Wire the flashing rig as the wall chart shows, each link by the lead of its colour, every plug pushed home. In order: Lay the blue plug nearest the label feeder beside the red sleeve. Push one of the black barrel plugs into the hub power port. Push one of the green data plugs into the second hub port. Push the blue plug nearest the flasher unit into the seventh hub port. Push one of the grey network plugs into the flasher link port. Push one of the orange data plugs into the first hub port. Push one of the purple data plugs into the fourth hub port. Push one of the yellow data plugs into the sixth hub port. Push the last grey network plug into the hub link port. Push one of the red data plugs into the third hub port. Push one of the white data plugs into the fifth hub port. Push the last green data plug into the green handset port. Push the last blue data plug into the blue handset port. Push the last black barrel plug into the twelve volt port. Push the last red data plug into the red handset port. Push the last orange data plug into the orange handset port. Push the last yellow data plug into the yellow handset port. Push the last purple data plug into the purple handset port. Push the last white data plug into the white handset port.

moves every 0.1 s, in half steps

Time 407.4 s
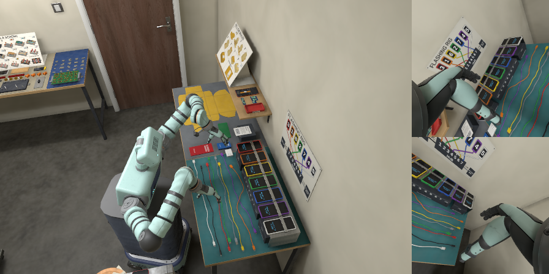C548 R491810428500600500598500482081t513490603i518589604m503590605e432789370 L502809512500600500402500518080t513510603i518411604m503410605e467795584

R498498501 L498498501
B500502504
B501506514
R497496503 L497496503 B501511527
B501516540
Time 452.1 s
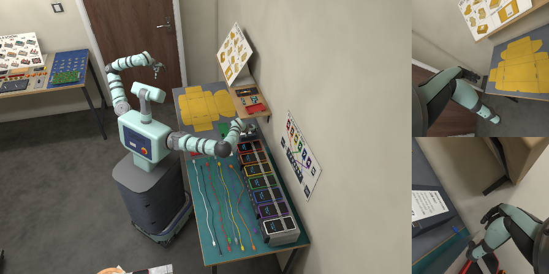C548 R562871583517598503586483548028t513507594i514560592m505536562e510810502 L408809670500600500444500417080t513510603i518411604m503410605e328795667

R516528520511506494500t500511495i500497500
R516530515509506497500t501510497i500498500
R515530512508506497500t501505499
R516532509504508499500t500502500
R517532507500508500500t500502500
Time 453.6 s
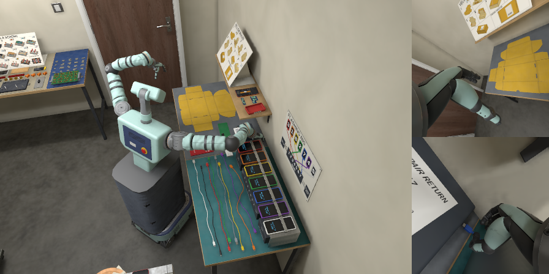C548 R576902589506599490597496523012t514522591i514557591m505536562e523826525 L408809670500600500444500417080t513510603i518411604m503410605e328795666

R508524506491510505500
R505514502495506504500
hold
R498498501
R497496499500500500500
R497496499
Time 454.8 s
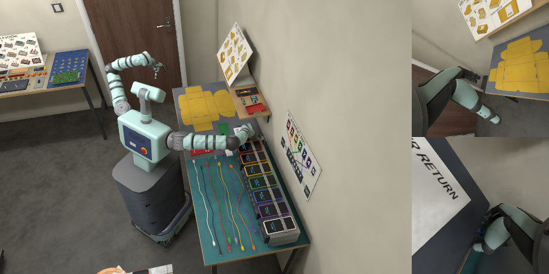C548 R578909590503599486598500521012t514522591i514557591m505536562e524831531 L408809670500600500444500417080t513510603i518411604m503410605e328795666

R499514498
R497508499t500503500i500498501
R497500499501500496500t500505500i500496501
R497498499501500491500
Ri501495500
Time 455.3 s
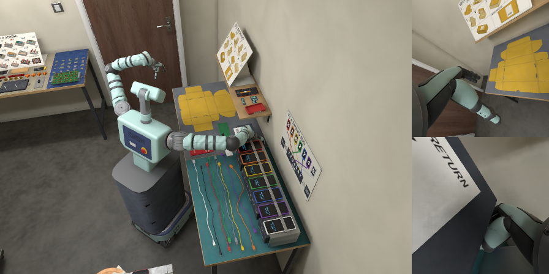C548 R578911590506599487597497523007t514526591i514554592m505536562e524832531 L408809670500600500444500417080t513510603i518411604m503410605e328795666

Ri501495500
R497498499i501495500
R497496499t500502500i500495500
Ri500495500
Rt500501498i500497498
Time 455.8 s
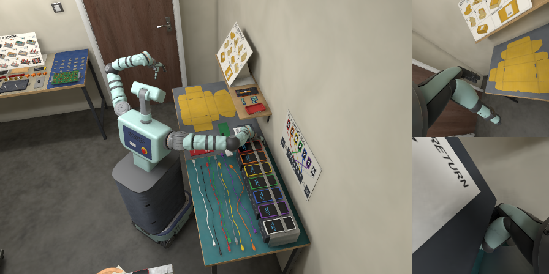C548 R578911590506599487597497523003t514527591i515549592m505536562e524832531 L408809670500600500444500417080t513510603i518411604m503410605e328795666

Rt501508495i502491495m500500498
Rt502514491i503486490m500500497
Rt502515491i503485490
R498488501501500502500t502517491i503484490m500500497
R498478501
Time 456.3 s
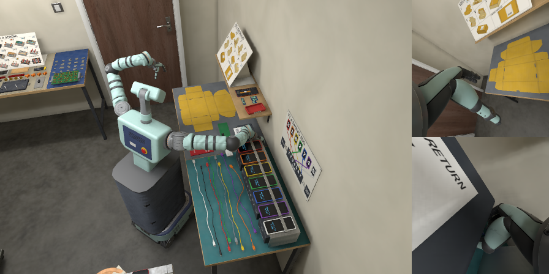C548 R578910590505599487597498523002t515528590i516549592m505536558e524832530 L408809670500600500444500417080t513510603i518411604m503410605e328795666

R497474499499500504500m500500497
R497474499i503484489
R497480499499500503500
Rm500500497
hold
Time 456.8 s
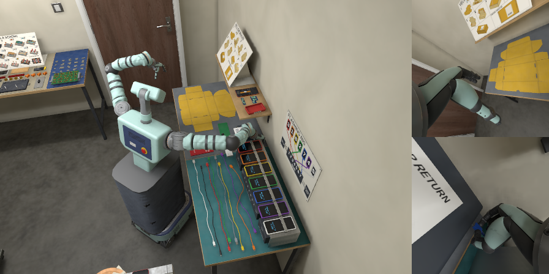C548 R578906590503599486597500523002t515528590i516549592m505536555e524829530 L408809670500600500444500417080t513510603i518411604m503410605e328795666

hold
R496484499503494497500
R491470499508488493500m500501499
R489454498513482489500
R486442496516478486500
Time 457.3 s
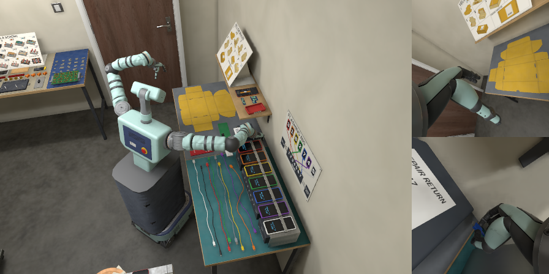C548 R577899590511599494594492533002t515528590i516549592m505537553e522826524 L408809670500600500444500417080t513510603i518411604m503410605e328795666

R485436495516476486500
R485434495517476488500
R485432495513480489500
R487430492509482490500
R490432484507484489500
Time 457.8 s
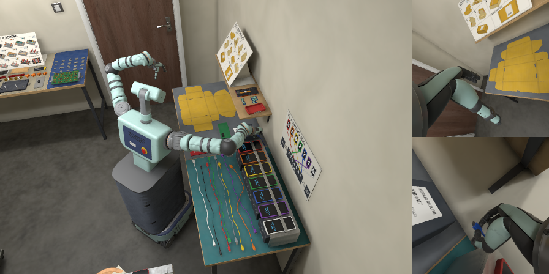C548 R574881589522597509584476549002t514528590i516548592m505537553e517817511 L408809670500600500444500417080t513510603i518411604m503410605e328795666

R495434474503486490500
R498440465498490494500
R502446459493496498500
R505448456488502502500
R504450452486506507500
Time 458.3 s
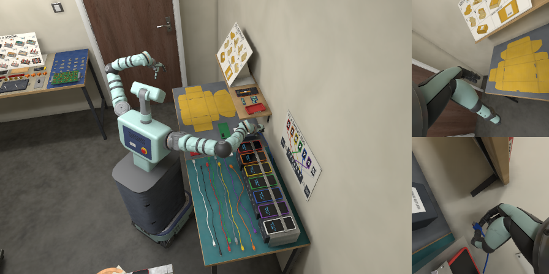C548 R575866578524597505581477554002t514528590i516548592m505537553e510810501 L408809670500600500444500417080t513510603i518411604m503410605e328795666

R502450453485510512500
R500448453486512514500
R501446455486514515500
R497448456487514517500
R496458465488510515500e503506501
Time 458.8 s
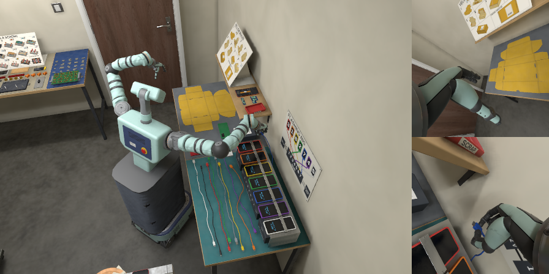C548 R575852565510599491589496546002t514528590i516549592m505537553e506807498 L408809670500600500444500417080t513510603i518411604m503410605e328795666

R496470478491506510500
R498482488495504504500
hold
hold
hold
R497492499 L495492498
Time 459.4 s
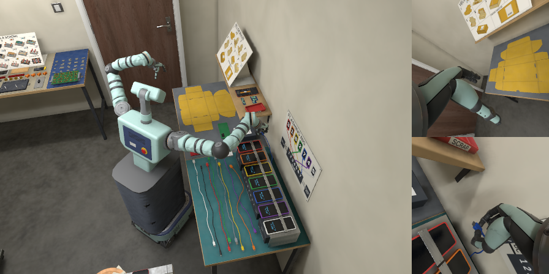C548 R574850563506599488590500544002t514528590i516549592m505537553e506808498 L408809670500600500444500417080t513510603i518411604m503410605e328795667

R497478497e501478502 L495478498e494474489
R495460498e498458501 L494462496502500499500e489450481
R494446496502500499500e500452500 L494448494e491442480
R494442496e503458501 L494444496e496446482
R498452501i503483488e505464502 L497452499e497452486
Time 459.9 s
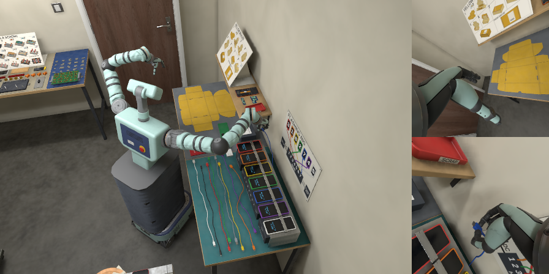C548 R574839562507599488590499544002t514528590i516549592m505537553e506797497 L408798669500600501444501417080t513510603i518411604m503410605e326782662

R499464503e507470502 L501464502e497458491
R499462503e507470502 L501462504e497458491
R499458503e507470502 L498460501e497456491
R497460499e507472502 L496462499e497456491
R497466499e507476502 L496470501e497460492
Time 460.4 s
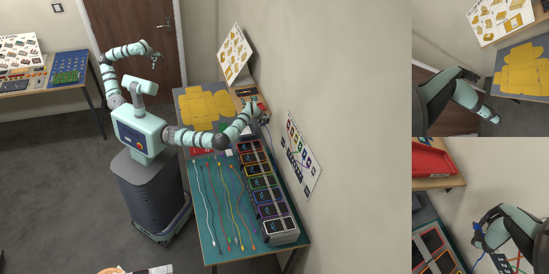C548 R574828563506599488590499544002t514528590i516549592m505537553e507789497 L408787670500600501444500417080t513510603i518411604m503410605e325770659

R498484501498500501500e508486504 L499484503e497472497
L499496503498500501500
L499500503
hold
hold
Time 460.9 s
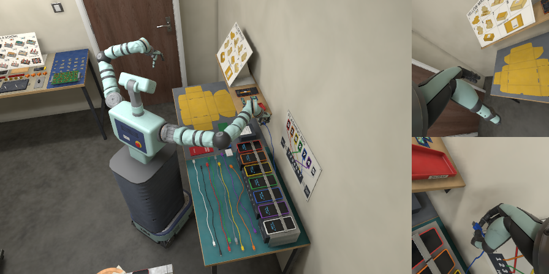C548 R575827563506599487590500544002t514528590i516549592m505537553e508787498 L409786670499600500444499417080t513510603i518411604m503410605e325766658

hold
R495494498
hold
hold
hold
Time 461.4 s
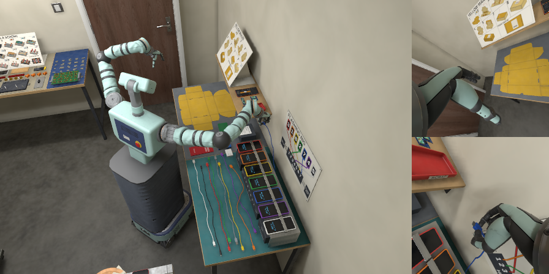C548 R575827563506599487590500544002t514528590i516549592m505537553e508787498 L408786670499600500444499417080t513510603i518411604m503410605e325766658

R497494499
R497488497501500497500
R497478497503500497500
R500464494503500497500
R501452491504500494500
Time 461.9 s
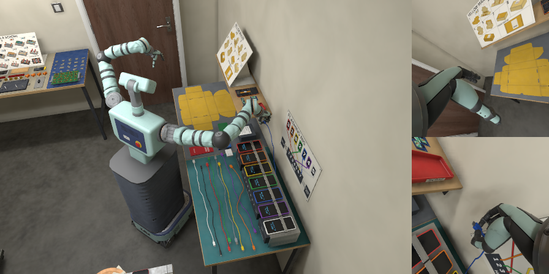C548 R575823562508599489590498544002t514528590i516549592m505537553e507785497 L408786670499600500444499417080t513510603i518411604m503410605e325766658

R502438489507500491500
R504426486509498488500
R503414484508498487500
R504406482510500486500
R506402481512500485500
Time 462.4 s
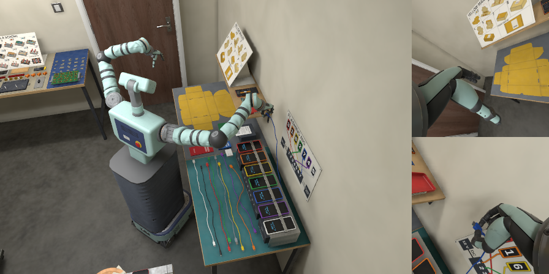C548 R577802559518598497588485544002t514528590i516549592m505537553e503781494 L408786670499600500444499417080t513510603i518411604m503410605e325766658

R506402481512498485500t503516491
R506404481510498486500
R507404483510500486500
R505404483512500485500
R505404483512498485500
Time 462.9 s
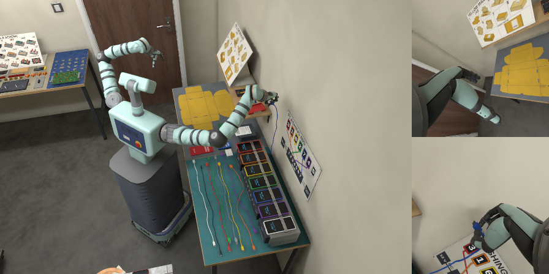C548 R580776554531595508585469543002t515528591i516548592m505537553e504781495 L408786670499600500444499417080t513510603i518411604m503410605e325766658

R507402483509498484500
R507402483509500484500
R505404483510500486500
R505404483509500484500
R505402483511500483500
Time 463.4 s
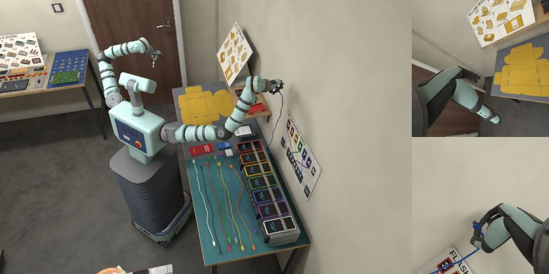C548 R583750550543589518579454540002t516528591i516548592m505537553e512782510 L409786670499600500444499417080t513510603i518411604m503410605e325766658

R503402484511500483500
R497408484507502485500
R490418483508502487500
R482432479507502489500
R472448476505502490500
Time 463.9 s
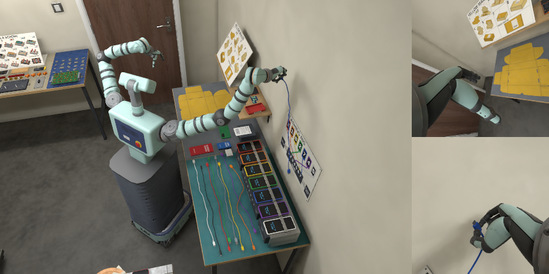C548 R583728545552582526573442536002t516528591i516548592m505537553e509768522 L408786670499600500444499417080t513510603i518411604m503410605e325766658

R462464475
R453478474
R442492474500500500500
R435500472499500503500e501520461
R433504473498500505500e497516461
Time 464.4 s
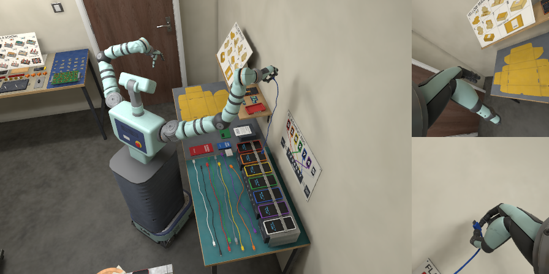C548 R570724538554580526572440535002t516528591i516548592m505537553e508771515 L408786670499600500444499417080t513510603i518411604m503410605e325766658

R433504473498498505500
R433504473498498505500
R432504471
R433506473498500505500
R433508473496500508500
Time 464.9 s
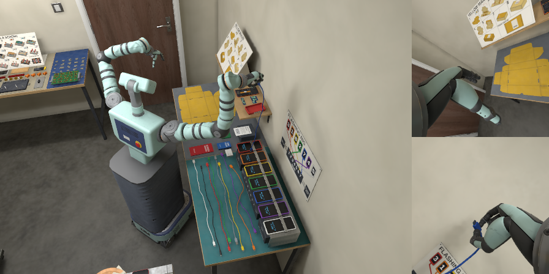C548 R552726531552582524574443536002t516528591i516548592m505537553e506774505 L408786670499600500444499417080t513510603i518411604m503410605e325766658

R437512473496498506500
R443520476494498502500
R449528476491500503500
R453536476488502502500
R458544479487502500500
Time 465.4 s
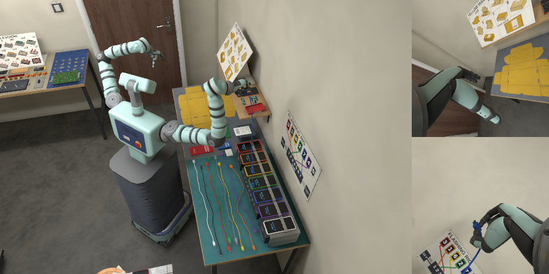C548 R537733524551584518575447539002t516528591i516548592m505537553e500779491 L408786670499600500444499417080t513510603i518411604m503410605e325766658

R463548479485502499500
R467548480485502499500
R472546482485502501500
R476538487487500500500
R482530492492500501500
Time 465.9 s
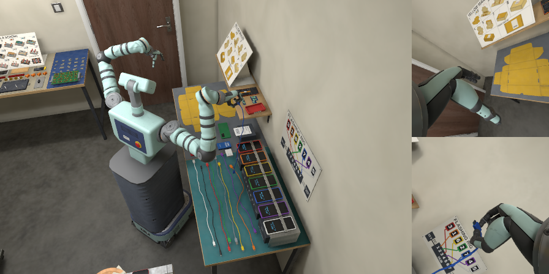C548 R529746519553585504575451544002t516528591i516548592m505537553e488786475 L408786670499600500444499417080t513510603i518411604m503410605e325766658

R487520492494500500500t500517491i504484488
R492510494
R495502498498500501500
R495498498
hold
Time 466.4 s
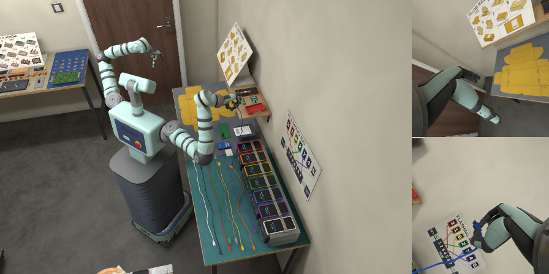C548 R528750518553585501575453546003t516527591i515548592m505537553e486788473 L408786670499600500444499417080t513510603i518411604m503410605e325766658

hold
hold
hold
hold
hold
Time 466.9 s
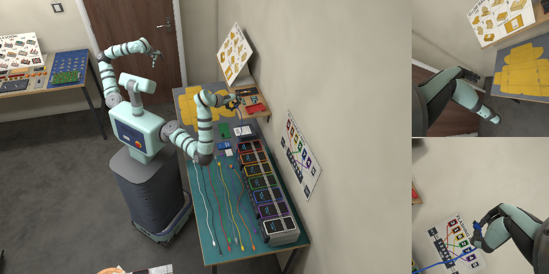C548 R528750518553585501575453546003t516527591i515548592m505537553e486787473 L408786670499600500444499417080t513510603i518411604m503410605e325766658

hold
hold
hold
hold
hold
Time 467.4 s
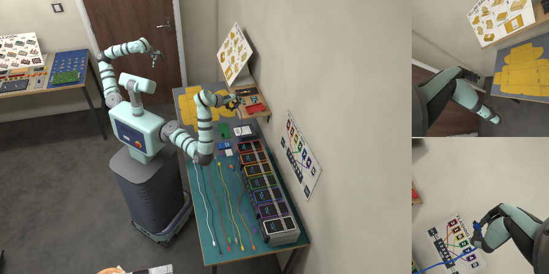C548 R528750518553585502575453546003t516527591i515548592m505537553e486787473 L408786670499600500444499417080t513510603i518411604m503410605e325766658

hold
hold
hold
Rt499517490i504484487
hold
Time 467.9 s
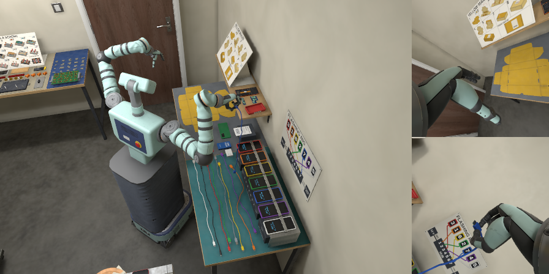C548 R528750518553585502575453546003t516527591i515548592m505537553e486787473 L408786670499600500444499417080t513510603i518411604m503410605e325766658

hold
hold
hold
hold
hold
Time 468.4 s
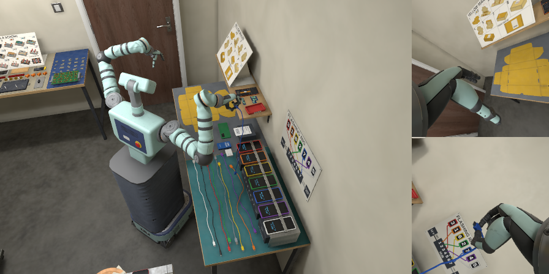C548 R528750518553585502575453546002t513528591i515548592m505537553e486787473 L408786670499600500444499417080t513510603i518411604m503410605e325766658

hold
hold
hold
hold
hold
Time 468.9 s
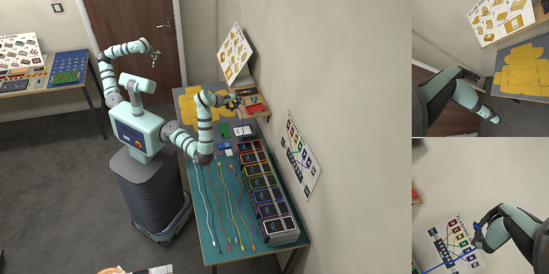C548 R528750518553585501575453546002t513528591i515548592m505537553e486787473 L408786670499600500444499417080t513510603i518411604m503410605e325766658

hold
hold
hold
hold
hold
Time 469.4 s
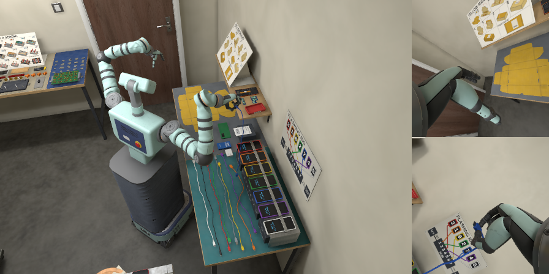C548 R528750518553585502575453546003t513528591i515548592m505537553e486787473 L408786670499600500444499417080t513510603i518411604m503410605e325766658

hold
hold
hold
hold
hold
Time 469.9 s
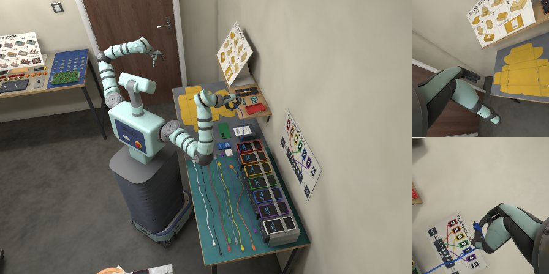C548 R528750518553585501575453546003t513528591i515548592m505537553e486787473 L408786670499600500444499417080t513510603i518411604m503410605e325766658

R497496499
R498496501 B500500499
R499496504 B500500498
R499496509500498500500 B499500496
R500496511 B499500495
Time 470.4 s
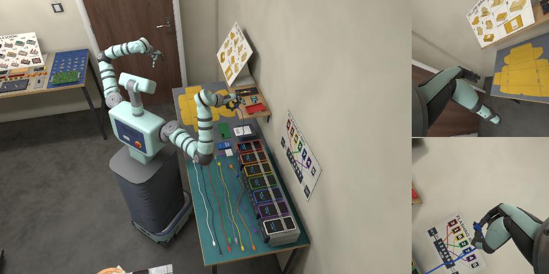C548 R528750518552585501576453546003t513528591i515548592m505537553e485787472 L409786670499600500444499417080t513510603i518411604m503410605e326766658

R500496511500498500500e513500508 B499500494
R503496514500496500500 B498500493
R504498518500496500500 B498501492
R502498518500496500500 B498501491
R502496525500496500500t503517491 B498500490
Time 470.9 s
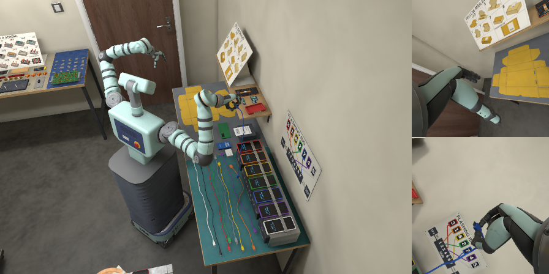C548 R528750518552585501576453546003t513528591i515548592m505537553e485786471 L412786668499600500442499419080t513510603i518411604m503410605e328766660

R505496526502496499500 B498500489
R507496525501494497500 B497500487
R508496529499494498500 B497500486
R506496530500494500500 B497501486
R508496533500494500500 B497501485
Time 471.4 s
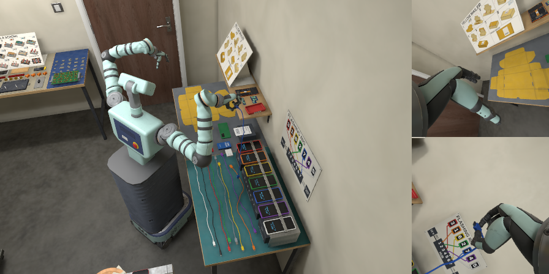C548 R528750518552585502575453546003t513527591i515548592m505537553e483785468 L417786666499600500438499422080t513510603i518411604m503410605e332766661

R507496538500494500500 B496500484
R507496538502492499500 B496500483
R509496537502492499500 B496501482
R510498539500492500500 B496501481
R511498543499492498500 B496501480
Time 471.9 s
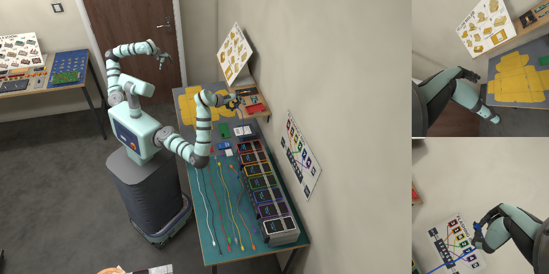C548 R528750518552585502576453546003t513527591i515548592m505537553e481782464 L423786662499600500432499426080t513510603i518411604m503410605e338766663

R512496545499492498500 B496501480
R510496547500492500500 B496500480
R511496549502492499500 B495500479
R513496548502490499500 B495501478
R510496547500490500500 B495501477
